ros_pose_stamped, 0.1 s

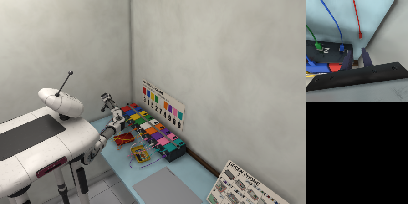R 824 466 95, 45 13 -88, -29 96 0, 28. Base. Camera -247 -981 1297, 63 57 -53, 68 -73 3
pose: {position: {x: 0.8244, y: 0.4659, z: 0.0955}, orientation: {x: -0.141, y: 0.960, z: 0.034, w: 0.241}}
gripper: {position: 0.0279}
base: {forward: 0.0000, left: 0.0000, turn_left: 0.000}

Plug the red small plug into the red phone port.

pose: {position: {x: 0.8268, y: 0.4824, z: 0.0618}, orientation: {x: -0.167, y: 0.954, z: 0.043, w: 0.244}}
gripper: {position: 0.0309}
base: {forward: 0.0000, left: 0.0001, turn_left: 0.000}
